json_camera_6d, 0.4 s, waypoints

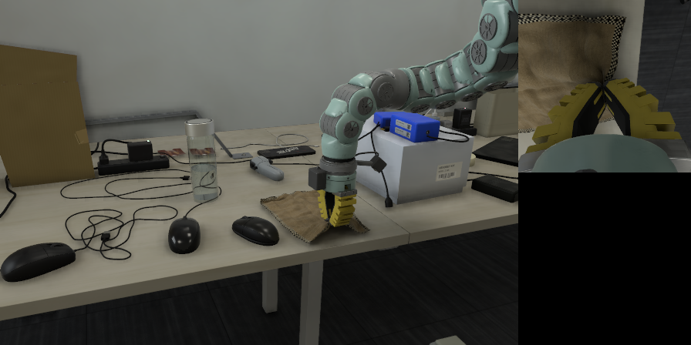R 149 88 912, 0 94 33, 42 30 -86, 0. Camera 437, 0 -94 -35
{"arm": {"position": [0.149, 0.088, 0.912], "rotation": [0.908, -0.140, 0.395, 0.419, 0.301, -0.856], "gripper": 0.000}}

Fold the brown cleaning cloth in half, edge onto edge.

{"arm": {"position": [0.141, 0.069, 0.926], "rotation": [0.908, -0.140, 0.396, 0.420, 0.310, -0.853], "gripper": 0.000}}
